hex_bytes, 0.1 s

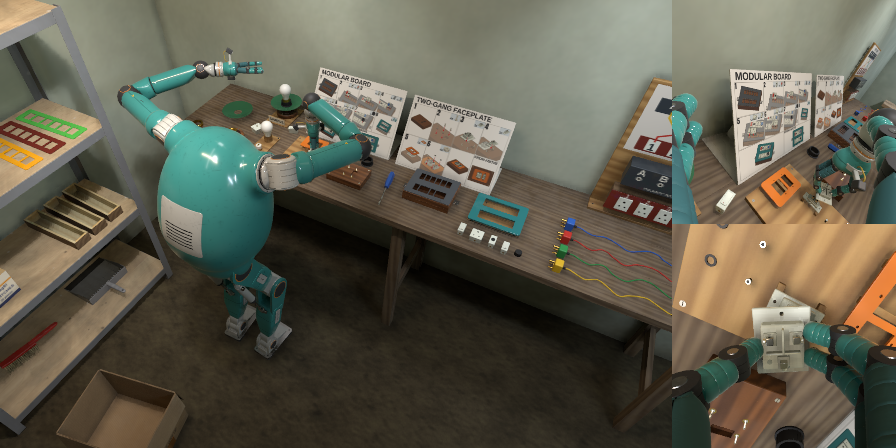R -95 1269 1612, 1 100 1, -3 -1 100, 29, tips 0 -24 145, 12 22 146, -12 22 147. L -320 1008 1815, 98 7 16, 18 -35 -92, 126, tips 0 75 145, 12 -74 147, -12 -74 147. Base. Camera 2171, 0 73 68, 100 0 0

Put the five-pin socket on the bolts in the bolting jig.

76D7858038037FD692E28800800800800800800800800800800800800800800800000800800800800800800800800800800800800
